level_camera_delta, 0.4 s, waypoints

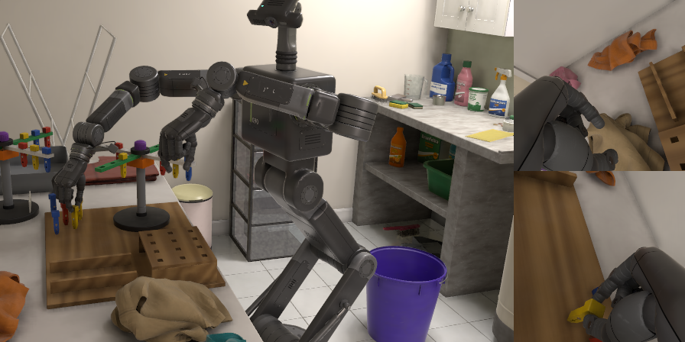R -512 660 1653, 1 100 0, -39 0 -92, 3, tips 15 33 124, 16 59 125, 6 44 72, -10 40 64, -21 39 58. L -165 417 1318, -1 100 0, 86 0 51, 15, tips 15 -26 124, 15 -68 125, 6 -43 74, -10 -40 66, -22 -39 59. Base. Camera 1542, 1 30 95, 100 -4 0

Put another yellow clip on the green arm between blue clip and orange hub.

R507435506500491500497t502517494i503484494m500500496r500500496l500501496 L500500500500500500499t500501500i500500500m500500500r500500500l500500500 B500500500
